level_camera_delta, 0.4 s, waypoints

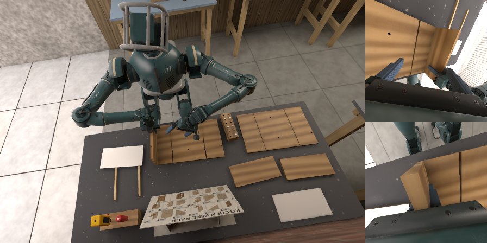R -266 1045 508, 0 100 0, 100 0 10, 16. L -106 938 441, -61 79 -7, -78 -62 -9, 110. Base. Camera 1105, -7 87 48, 100 8 0

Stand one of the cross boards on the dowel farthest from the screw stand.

R500497499500500500514 L500500498500500500500 B500500500
